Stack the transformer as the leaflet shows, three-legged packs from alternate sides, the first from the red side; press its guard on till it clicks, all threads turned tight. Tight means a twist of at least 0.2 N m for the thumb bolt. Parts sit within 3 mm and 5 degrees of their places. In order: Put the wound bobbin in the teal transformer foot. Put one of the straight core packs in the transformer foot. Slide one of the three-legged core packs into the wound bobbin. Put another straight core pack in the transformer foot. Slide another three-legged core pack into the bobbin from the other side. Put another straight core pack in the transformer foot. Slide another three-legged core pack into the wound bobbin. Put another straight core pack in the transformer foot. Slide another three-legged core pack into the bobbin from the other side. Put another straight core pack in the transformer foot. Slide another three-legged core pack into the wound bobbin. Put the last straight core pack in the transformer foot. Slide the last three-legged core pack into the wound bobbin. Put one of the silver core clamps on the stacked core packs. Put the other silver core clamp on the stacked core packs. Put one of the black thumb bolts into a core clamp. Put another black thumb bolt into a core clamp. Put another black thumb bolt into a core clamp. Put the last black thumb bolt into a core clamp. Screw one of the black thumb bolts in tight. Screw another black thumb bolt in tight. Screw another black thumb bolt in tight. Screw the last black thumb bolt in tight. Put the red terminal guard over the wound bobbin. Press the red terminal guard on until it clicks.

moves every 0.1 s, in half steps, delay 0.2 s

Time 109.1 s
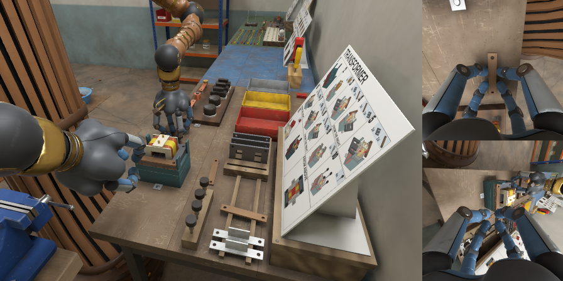C535 R455590354517571569581450531021t500480679i520500679m500520679r480500679e340546292 L467632448500600500411500455031t500526679i526500679m500475679r474500678e480547550

Lt500498499i498500499m500503499r502500499
Lt500496497i494500496m499507496r506500496
L499500502t500496497i493500496m499508495r507500496
L499490502t500494497i492500496m499509495r509500496
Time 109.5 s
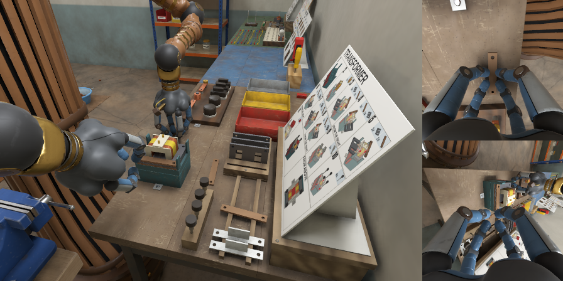C535 R455590354517571569581450531021t500480679i520500679m500520679r480500679e340546292 L467631448500600500411500455024t500522679i522500680m501478680r477500679e480547551

L499478502i493501497m499508496
L497474501t500496499
L497476501m498507497
L497486501r506497497
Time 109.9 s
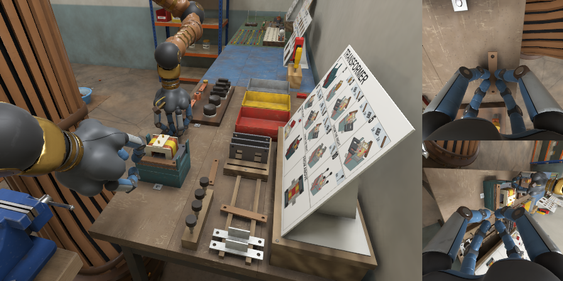C535 R455590354517571569581450531021t500480679i520500679m500520679r480500679e340546292 L467629448500600500411500455018t500519677i519498678m502482678r480503678e480546551

L499494502t500496498
hold
hold
hold
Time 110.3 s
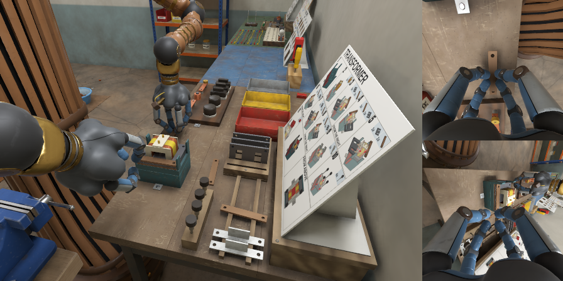C535 R455590354517571569581450531021t500480679i520500679m500520679r480500679e340546292 L467626448500600500411500455018t500520678i519498678m502482678r480503678e480545551

L499492497496506499500e506488502
L498484493492514499500e507480509
L499476491485522499500e506474519
L500470487482528498500
L501468485482530498500
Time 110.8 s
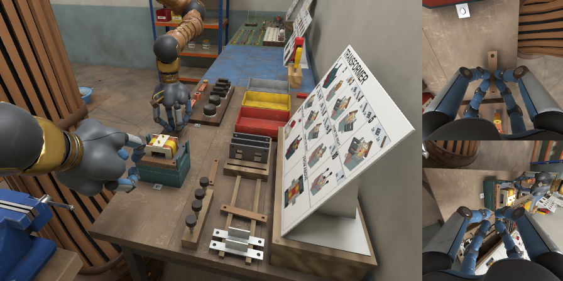C535 R455590354517571569581450531021t500480679i520500679m500520679r480500679e339545292 L467625447500600497408499460018t500519678i519498678m502482678r480503678e481543552

L499468485481530500500
L499470485479530499500
L501472484480530497500
L500474483480528495500
